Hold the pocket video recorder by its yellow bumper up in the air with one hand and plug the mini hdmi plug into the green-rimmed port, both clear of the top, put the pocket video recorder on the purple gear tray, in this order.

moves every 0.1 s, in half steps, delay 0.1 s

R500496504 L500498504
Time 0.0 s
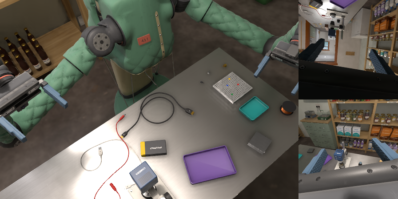C556 R430623321577524441444483419110e335722366 L582664369440542432571488431110e635740481

R500502504501500502500 L493498504499500498500
R501514506503500505466 L481500506499500494460
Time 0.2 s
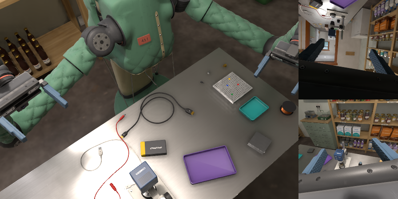C556 R430623321577524441444483419110e335722366 L582664369441542432571488431110e635740481

R501532511509502511500 L460502511498500485460
R502548515514502517500 L440506515497500479460
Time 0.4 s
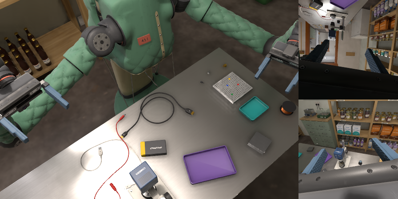C556 R430625321577526442444483419107e335722366 L580665369442544432571486431078e635739481

R501566522520502523500 L418508521498500471462
R502582524522502527500 L402512525497500465500
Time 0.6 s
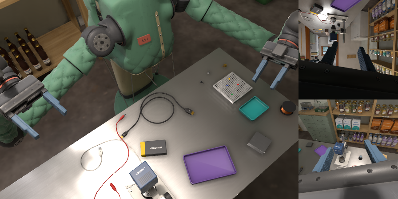C556 R430631322574535443444484418076e334723366 L573666371446548431569479431039e635737480

R503590526524504530500 L393510525495502462500
R502590524525504532500 L395512524497502463500e488458454
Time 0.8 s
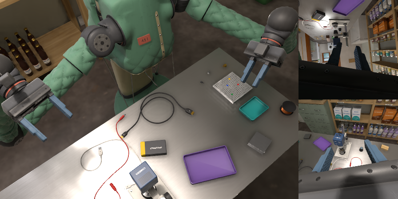C556 R430640325570546445445485418076e333724367 L562667373453554430566469431032e636733478

R501588527525502532500 L395512524497500463500
R501590527526502531500 L393512525496500461500
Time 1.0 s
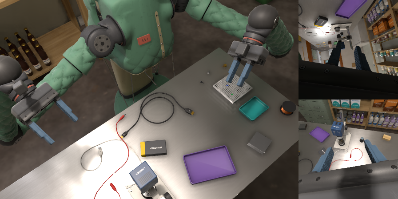C556 R431650327563558449446486417076e332724369 L551669375460559430560460431032e635729474

R501582527525504529500 L393512525496500461500
R499570523522504527500e470478521 L394510527496502461500
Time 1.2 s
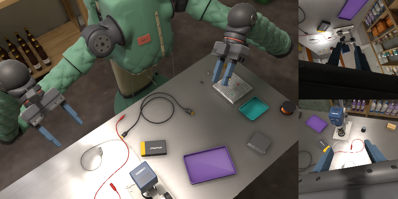C556 R431659329556569454446488416076e331724370 L540670377468563429554451432032e634723469

R500554521516502521500e470474524 L392510528496502461500
R499536514510500515500e479484516 L394508527495500462500
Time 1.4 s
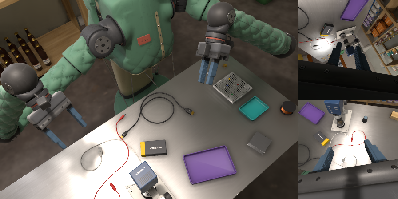C556 R431667331549577459446489416076e329722372 L529672380477566428546443433032e631715462

R500516509507500508500 L398508522496502463500
R501506506 L403512519497506465500
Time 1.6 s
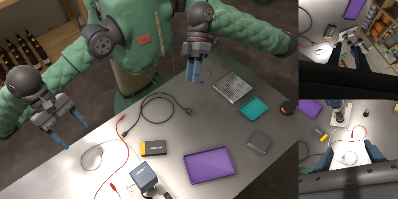C556 R430670332545580461447489416076e326720373 L518673382487567427538435434032e627707455

R502498503 L417510516498512467500e454432446
L435512511497518470500e474424473
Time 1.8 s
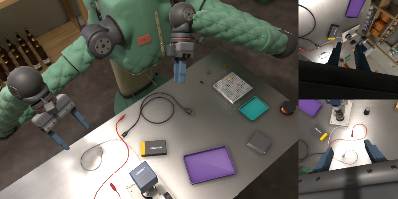C556 R431671332545581462447490416076e326720373 L509674383493568427528431434032e621698447

L451514502497524474500e489436492
L464514497497530479500
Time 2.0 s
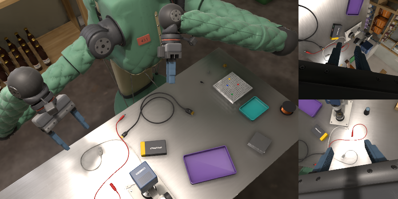C556 R431671332545581462447490416076e326719373 L502676384495567426516428433032e618690444

L471516493498534480500
L475516491498536480500
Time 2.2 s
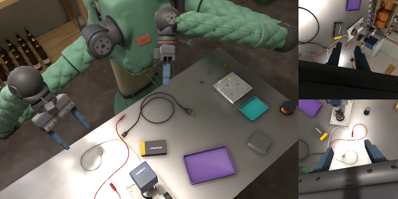C556 R431671333545581462447490416076e326719373 L499678383492567426503426432032e618686444

L473518492498536480500
L473516492498536480500
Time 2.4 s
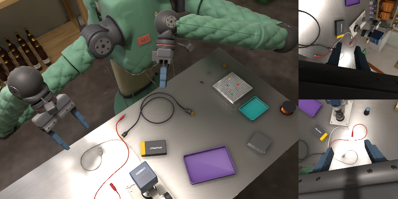C556 R431671332545581462447490416076e326719373 L496680382488568427489426433032e618686444

L473516492498536480500
L474518494498536480500
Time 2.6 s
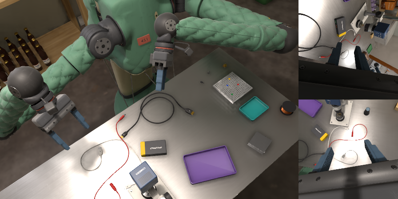C556 R431671332545581462447490416076e326719374 L493682381484568429475427436032e618686444

L474518494496536481500
L476516493496536481500
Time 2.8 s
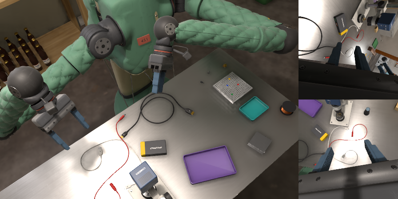C556 R431671332545581462447490416076e326719373 L490684380480569431462429440032e617687443

L476516493498534480500
L476516493498534480500
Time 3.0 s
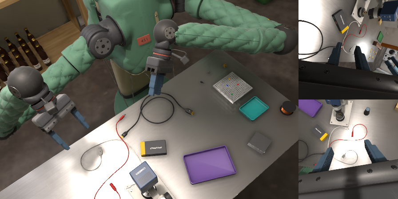C556 R431671332545581462447490416076e326719373 L488686379476570433450431447032e617687443

L474518494498536480500
L476520495498536480500
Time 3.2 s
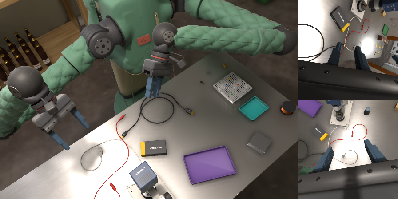C556 R431671332545581462447490416076e326719373 L485688378473571435439435454032e616687442

L476518495498534480500
L476516495498534480500
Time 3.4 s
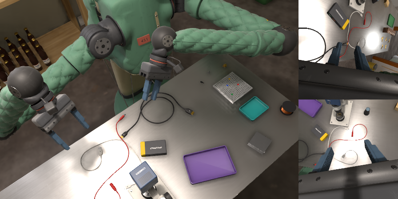C556 R431671332545581462447490416076e326719373 L483690377470573439429440463032e615687441

L474516494497536479500
L476518493497536479500
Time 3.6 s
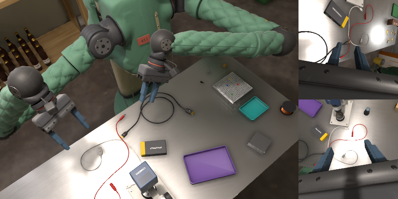C556 R431671332545581462447490416076e326719373 L480692376468575442421445473032e614686440

L476518495498534480500
L476518495498534480500
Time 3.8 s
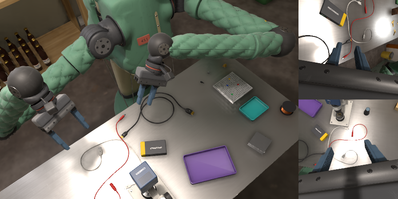C556 R431671332545581462447490416076e326719373 L477695375467577446414451483032e612686439

L476518495498536480500
L476518495498536480500
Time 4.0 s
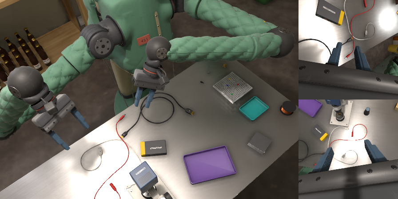C556 R431671332545581462447490416076e326719373 L475697374466579450410458495032e611685437

L478516494498534480500
L476516495498534480500
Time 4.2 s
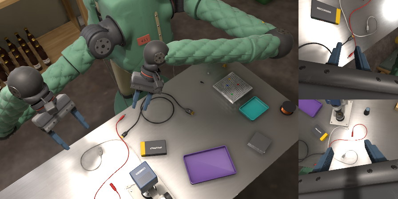C556 R431671332545581462447490416076e326719373 L473699373465581454407464507032e609684435

L476518495498534480500
L478518494497536479500
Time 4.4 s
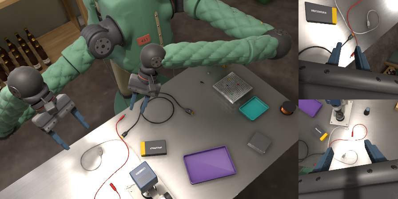C556 R431671332545581462447490416076e326719373 L470701372465584457406471518032e606683433

L478518494497536479500
L478518494498534480500
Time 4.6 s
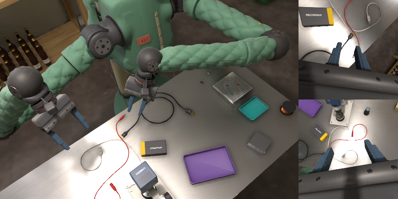C556 R431671332545581462447490416076e326719373 L468703371467586461407478531032e604682431

L478518494498534480500
L478518494498536480500
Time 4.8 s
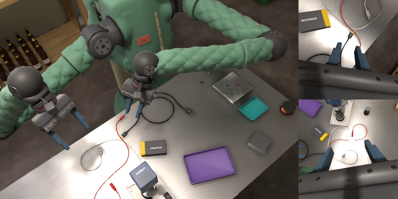C556 R431671332545581462447490416076e326719373 L466705370468588465411484542032e601681429

L480520493496534481500
L479524491497530483500
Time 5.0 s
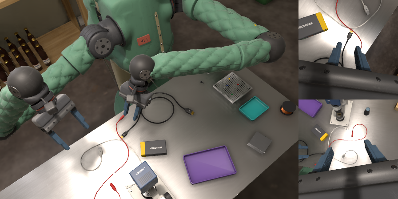C556 R431671332545581462447490416076e326719373 L463708370470590468416491553032e598680427

L479530491498524485500
L483532491499518489500
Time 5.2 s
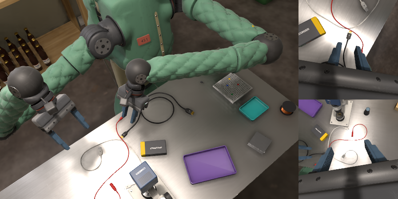C556 R431671332545581462447490416076e326719373 L461710368472591470421496562032e595680425

L487530493499512494500
L492524493
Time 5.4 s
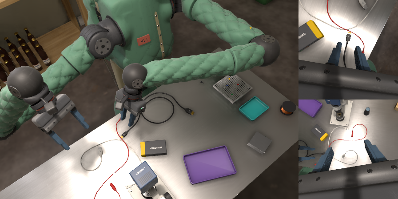C556 R431671332545581462447490416076e326719373 L459714367474592472425499566032e592680423

L494514497499502498500
hold
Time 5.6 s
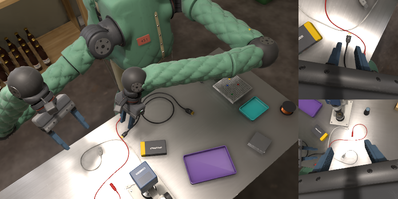C556 R431671332545581462447490416076e326719373 L459717366474592472426500567032e591682423

L499498503
hold
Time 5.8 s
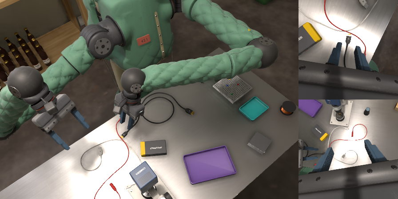C556 R431671332545581462447490416076e326719373 L458717366474592472426500567032e590682422

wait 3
R501494506 L501494506
hold
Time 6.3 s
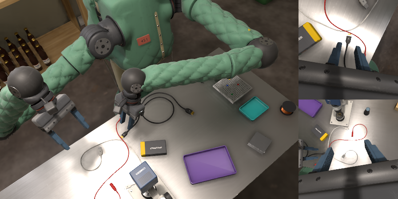C556 R431671332545581462447490416076e326719373 L458717366474592472426500567032e591682422

hold
hold
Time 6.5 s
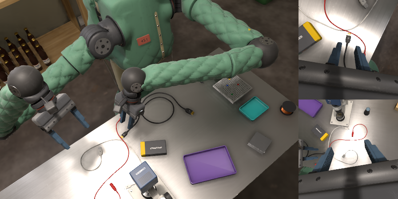C556 R431670333545581462447490416076e326718373 L458717367474592472426500567032e591682422

R499496503
hold
L497506499
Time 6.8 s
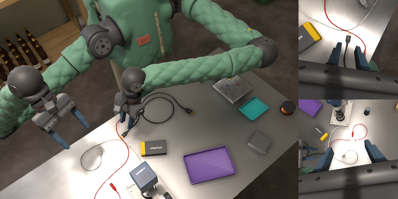C556 R431670333545581462447490416076e326719373 L458717367474592472426500567032e591682422

L494516497
L491532491
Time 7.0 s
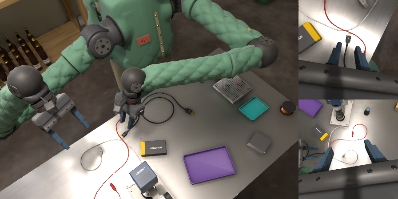C556 R431670333545581462447490416076e326719373 L458718366474592472426500567032e591682422

L487542489
L487546489
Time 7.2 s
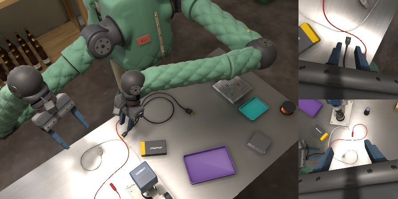C556 R431670333545581462447490416076e326719373 L457721365474592472426500567032e590683422

L490538490
L493528492
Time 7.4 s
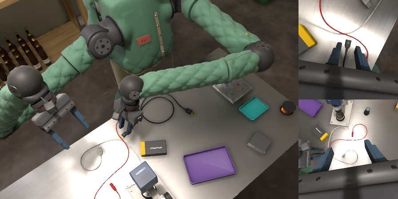C556 R431670333545581462447490416076e326719373 L456726364474592472426500567032e588686421

L495516496
L497506499
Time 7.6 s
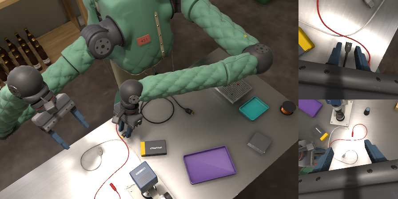C556 R431670333545581462447490416076e326718373 L455729363474592472426500567032e587688420

L499502503
hold
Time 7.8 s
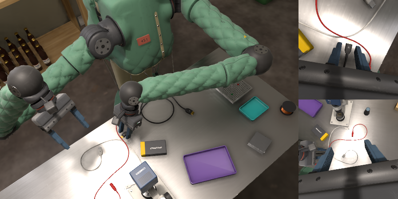C556 R431670333545581462447490416076e326718373 L455730362474592472426500567032e587689420

R502496503 L499496503498500501468
L499496503
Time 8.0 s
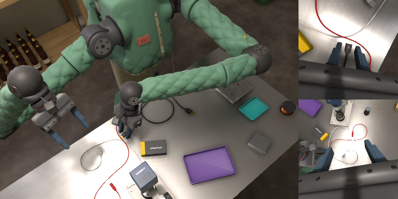C556 R431670333545581462447490416076e326719373 L455731362474592472426500567032e587689420

L501496502500500500500
hold
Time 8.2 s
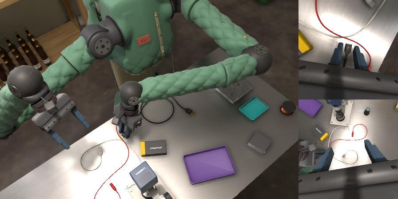C556 R431670333545581462447490416076e326718373 L454731362474592471426500567015e587689420

hold
L500498504
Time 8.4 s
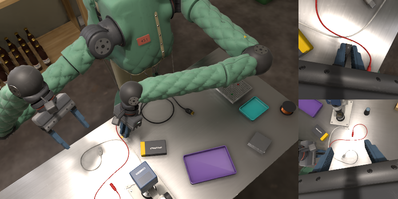C556 R431670333545581462447490416076e326718373 L455731362474592472426500567015e587689420

hold
hold
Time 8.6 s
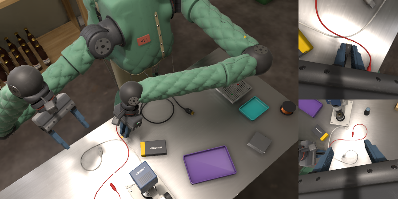C556 R431670333545581462447490416076e326718373 L455731362474592471426500567015e587689420

hold
L499486503
L501474502
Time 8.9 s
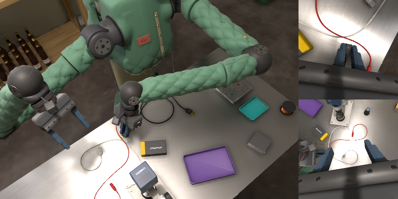C556 R431670333545581462447490416076e326718373 L455731362474592472426500567015e587689420

R511502503500496500500 L505458502500498500500
R526508502501492502500 L514448501500494500500e504486503
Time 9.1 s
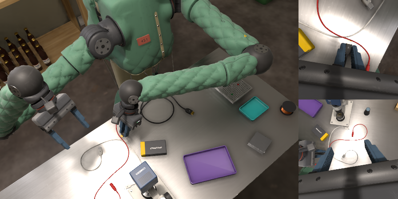C556 R431670333545581462447490416076e326718373 L455728362474592472426500567015e587688420

R548518501503486505500 L534438499500488500500
R564526501504482507500 L552442499500484500500
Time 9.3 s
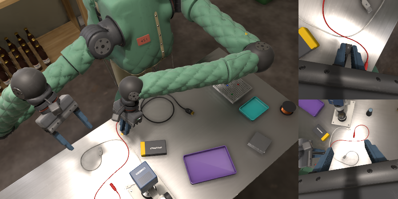C556 R434672332545582464450490414076e325717373 L456722362475592471424500565015e588685420

R572530501506480506500 L564452499500480500500
R569528501505480504500 L562466500500478500500
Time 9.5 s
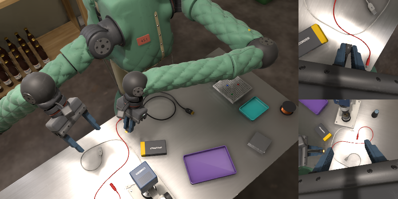C556 R442675332545583469456490411076e324710374 L462717362477592469420500560015e591682423

R564528501505480504500 L563472497500478500500
R562536504506478506500 L570474498500476500500
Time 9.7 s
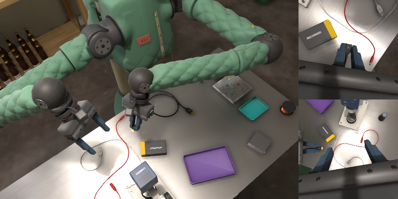C556 R448679332546585473463491408076e321700375 L469714361479592468416500554015e595680425

R564548512506474506500 L585472496500472500500
R561562523507470508500 L597470497499468498500
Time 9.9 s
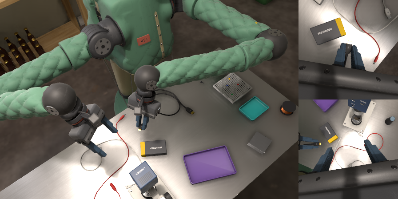C556 R455683332545587479471493405076e319685378 L476711361482592466411499546015e599678429

R552576535507468508500 L605466495499464498500
R540590544509466509500 L607466495500464500500
